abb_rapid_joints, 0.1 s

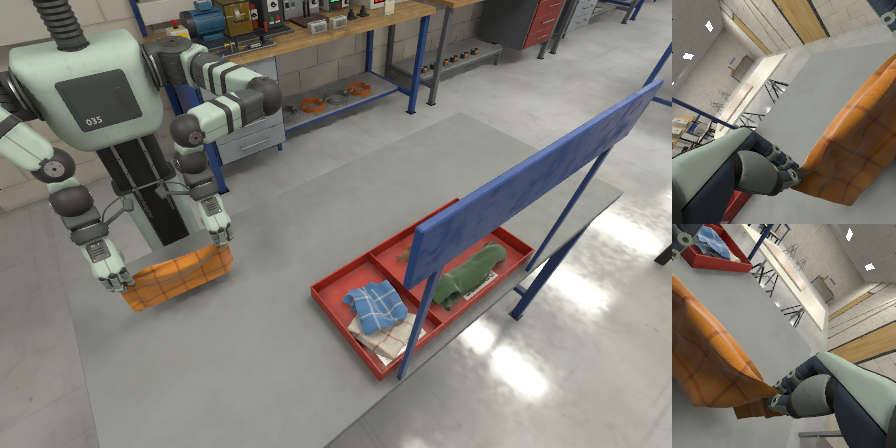R joints 130 3 25 117 28 22 10, 504 -113 150, 1 0 -100, 100 -1 1, 0, tips 11 30 106, 18 42 106, 1 44 106, -11 39 102. L joints 82 30 96 109 83 42 -16, 508 93 150, 1 -2 -100, -100 2 -1, 0, tips 14 -31 106, 18 -42 105, 7 -42 106, -11 -38 102. Torso joints 835. Base. Camera 1115 25 770, -58 39 -72, 57 82 -1
T_ROB_R: MoveAbsJ [130.0,2.5,25.3,117.0,28.0,21.8,9.9], vmax, fine, tool0;
T_ROB_R: g_MoveTo 0.2;
T_ROB_R: Set_thumb [11.1,30.1,106.0];
T_ROB_R: Set_index [17.5,42.4,105.6];
T_ROB_R: Set_middle [0.9,43.5,106.2];
T_ROB_R: Set_ring [-10.8,38.5,102.2];
T_ROB_L: MoveAbsJ [82.4,30.1,95.9,109.2,83.2,41.9,-16.5], vmax, fine, tool0;
T_ROB_L: g_MoveTo 0.0;
T_ROB_L: Set_thumb [13.8,-31.1,105.5];
T_ROB_L: Set_index [17.8,-41.6,105.3];
T_ROB_L: Set_middle [6.8,-41.6,105.7];
T_ROB_L: Set_ring [-10.5,-37.9,101.9];
Set_torso [835.1];
Set_base [0.0,0.0,0.0];

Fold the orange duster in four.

T_ROB_R: MoveAbsJ [132.4,2.6,26.4,121.0,29.4,22.4,12.8], vmax, fine, tool0;
T_ROB_R: g_MoveTo 0.0;
T_ROB_R: Set_thumb [16.3,65.6,89.0];
T_ROB_R: Set_index [15.7,23.1,96.5];
T_ROB_R: Set_middle [4.1,33.5,101.0];
T_ROB_R: Set_ring [-10.5,38.4,101.7];
T_ROB_L: MoveAbsJ [87.0,30.8,91.5,114.6,83.9,39.1,-10.2], vmax, fine, tool0;
T_ROB_L: Set_thumb [16.6,-63.4,88.7];
T_ROB_L: Set_index [15.6,-22.9,96.1];
T_ROB_L: Set_middle [4.1,-32.7,100.0];
T_ROB_L: Set_ring [-10.5,-37.8,101.8];
Set_torso [836.4];
Set_base [-0.2,0.1,0.0];
